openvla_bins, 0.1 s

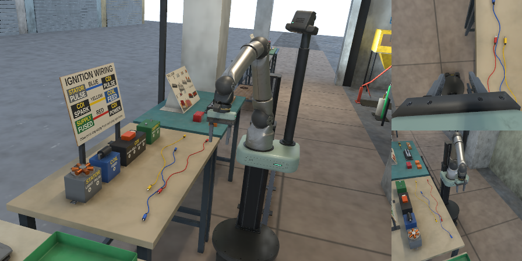R 95 40 1344, -9 97 22, -96 -14 23, 58. Camera 1585, 6 -93 -36

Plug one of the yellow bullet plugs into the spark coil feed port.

108 136 131 121 126 129 100
